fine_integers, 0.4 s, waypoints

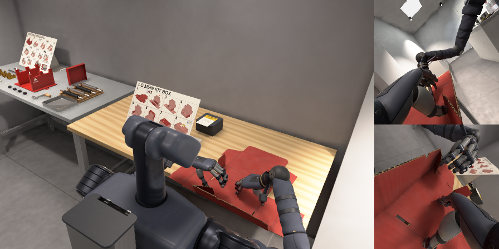R 562 -101 815, 25 0 -97, 4 100 0, 96, tips 16 -9 122, 21 105 124, 4 106 125, -12 107 122, -28 104 102. L 478 26 880, 0 -58 -81, 1 81 -58, 65, tips 16 -7 125, 21 -87 125, 4 -87 125, -12 -88 122, -27 -90 109. Base. Camera -378 -363 1696, 74 46 -50, 54 -84 2
56176,-10080,81466,532,28913,-3,9600,1570,-935,12204,2084,10515,12428,414,10630,12519,-1249,10671,12175,-2799,10414,10235,47795,2645,87953,-139,-29906,9570,6544,1567,-673,12497,2095,-8687,12520,387,-8747,12495,-1238,-8798,12160,-2724,-8977,10895,0,0,0

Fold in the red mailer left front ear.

56170,-10195,80666,518,29015,-78,9600,1787,-869,12224,2084,10538,12362,478,10621,12489,-1246,10688,12170,-2811,10469,10234,51340,5045,88373,1409,-29947,10211,6611,1600,-595,12400,2098,-8702,12520,389,-8762,12497,-1237,-8833,12160,-2717,-8982,10893,-2,1,-1
